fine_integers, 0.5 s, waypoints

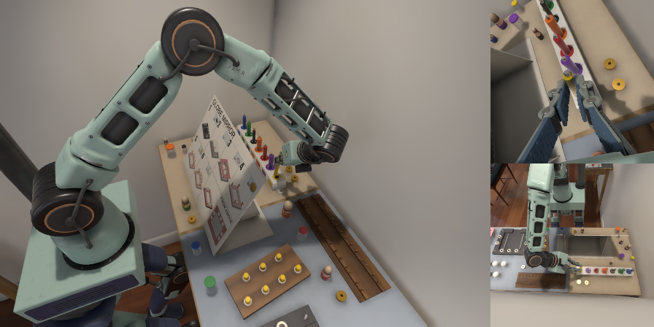R 555 122 129, -2 65 -76, 98 -15 -15, 12. Base. Camera 226 -401 714, 26 67 -70, 93 -37 0
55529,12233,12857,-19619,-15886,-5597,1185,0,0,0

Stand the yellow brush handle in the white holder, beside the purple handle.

55539,12231,12470,-17715,-17586,-7219,686,3,11,0
